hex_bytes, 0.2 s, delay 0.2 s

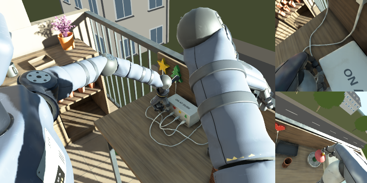R 189 338 374, 0 100 0, 98 0 21, 96, tips 15 -12 123, 21 106 124, 4 106 125, -13 107 122, -28 104 102. L 92 834 886, 31 90 -31, 59 -44 -67, 0, tips 17 -37 105, 19 -57 107, 7 -45 62, -10 -43 56, -22 -42 51. Base. Camera 1638, -5 61 79, 100 7 0

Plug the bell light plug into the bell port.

800800800800800800000800800800800800800800800800800800800800800800845812803800800800FFF800800800800800800800800800800800800800800800800800800
